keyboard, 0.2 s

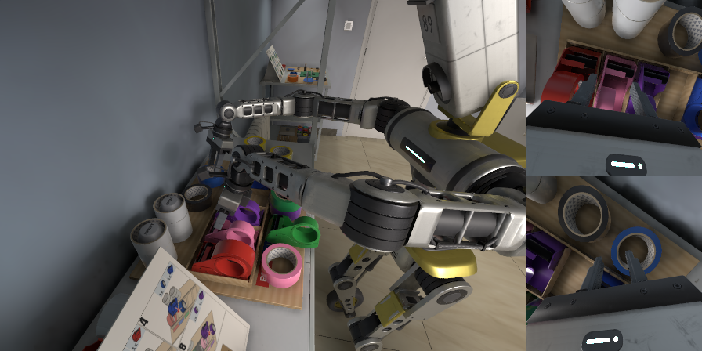R -181 498 737, -28 94 -20, -58 0 81, 40. L -108 476 459, -37 93 6, 17 0 99, 60. Base. Camera 605, 0 59 80, 100 -1 0

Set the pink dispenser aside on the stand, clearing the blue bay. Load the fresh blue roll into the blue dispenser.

R> f16 L> a5 f12 w1
